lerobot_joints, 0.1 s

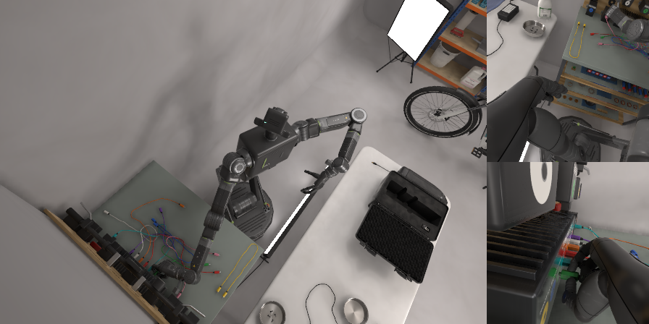R joints 33 35 39 33 -69 -84 133, 223 -799 35, -20 -63 -75, -89 -20 41, 0, tips 14 40 103, 18 63 108, 7 45 62, -10 44 56, -22 42 51. L joints -54 108 47 133 132 -45 16, 234 137 258, -63 -41 -66, -71 65 26, 96, tips 15 12 123, 21 -106 124, 4 -106 125, -13 -107 122, -28 -104 102. Torso joints 395. Base. Camera 539 -696 1720, -35 35 -87, 53 84 13
{"right_j1.pos": 33.1, "right_j2.pos": 34.7, "right_j3.pos": 39.1, "right_j4.pos": 32.7, "right_j5.pos": -68.9, "right_j6.pos": -84.1, "right_j7.pos": 133.3, "right_grip.pos": 0, "right_thumb_x.pos": 13.9, "right_thumb_y.pos": 40.4, "right_thumb_z.pos": 103.5, "right_index_x.pos": 17.6, "right_index_y.pos": 62.8, "right_index_z.pos": 108.2, "right_middle_x.pos": 6.6, "right_middle_y.pos": 45.1, "right_middle_z.pos": 62.3, "right_ring_x.pos": -10.1, "right_ring_y.pos": 43.6, "right_ring_z.pos": 55.6, "right_little_x.pos": -21.9, "right_little_y.pos": 41.9, "right_little_z.pos": 50.7, "left_j1.pos": -54.1, "left_j2.pos": 108.4, "left_j3.pos": 47.1, "left_j4.pos": 133.3, "left_j5.pos": 132.1, "left_j6.pos": -44.6, "left_j7.pos": 15.7, "left_grip.pos": 100, "left_thumb_x.pos": 15.0, "left_thumb_y.pos": 12.0, "left_thumb_z.pos": 123.1, "left_index_x.pos": 21.1, "left_index_y.pos": -105.7, "left_index_z.pos": 124.2, "left_middle_x.pos": 4.0, "left_middle_y.pos": -106.2, "left_middle_z.pos": 125.3, "left_ring_x.pos": -12.5, "left_ring_y.pos": -106.9, "left_ring_z.pos": 121.5, "left_little_x.pos": -28.1, "left_little_y.pos": -104.4, "left_little_z.pos": 102.2, "t1.pos": 394.7, "forward.pos": 0.0, "left.pos": 0.0, "turn_left.pos": 0.0}

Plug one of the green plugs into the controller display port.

{"right_j1.pos": 36.3, "right_j2.pos": 36.6, "right_j3.pos": 37.8, "right_j4.pos": 27.3, "right_j5.pos": -69.8, "right_j6.pos": -82.6, "right_j7.pos": 135.4, "right_grip.pos": 0, "right_thumb_x.pos": 22.2, "right_thumb_y.pos": 64.4, "right_thumb_z.pos": 83.3, "right_index_x.pos": 25.2, "right_index_y.pos": 29.8, "right_index_z.pos": 83.6, "right_middle_x.pos": 6.6, "right_middle_y.pos": 45.1, "right_middle_z.pos": 62.2, "right_ring_x.pos": -10.2, "right_ring_y.pos": 43.7, "right_ring_z.pos": 55.4, "right_little_x.pos": -21.1, "right_little_y.pos": 41.1, "right_little_z.pos": 51.3, "left_j1.pos": -54.2, "left_j2.pos": 108.9, "left_j3.pos": 47.2, "left_j4.pos": 133.1, "left_j5.pos": 132.2, "left_j6.pos": -44.3, "left_j7.pos": 15.8, "left_grip.pos": 100, "left_thumb_x.pos": 15.0, "left_thumb_y.pos": 12.0, "left_thumb_z.pos": 123.1, "left_index_x.pos": 21.1, "left_index_y.pos": -105.7, "left_index_z.pos": 124.2, "left_middle_x.pos": 4.0, "left_middle_y.pos": -106.2, "left_middle_z.pos": 125.3, "left_ring_x.pos": -12.5, "left_ring_y.pos": -106.9, "left_ring_z.pos": 121.5, "left_little_x.pos": -28.1, "left_little_y.pos": -104.4, "left_little_z.pos": 102.2, "t1.pos": 394.8, "forward.pos": 0.1, "left.pos": -0.2, "turn_left.pos": 0.0}
